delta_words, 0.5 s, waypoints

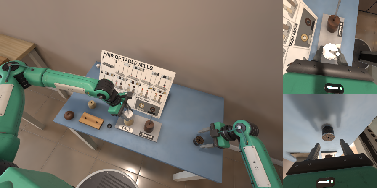R 345 735 206, -50 86 4, -8 0 -100, 66. L -38 701 319, 48 86 -17, -33 -1 -94, 42. Base. Camera 806, 4 84 54, 100 -4 0

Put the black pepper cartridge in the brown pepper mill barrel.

R left 1 tipaway 0 L left 26 up 5 away 9 tipaway 0 open 16 B500500500
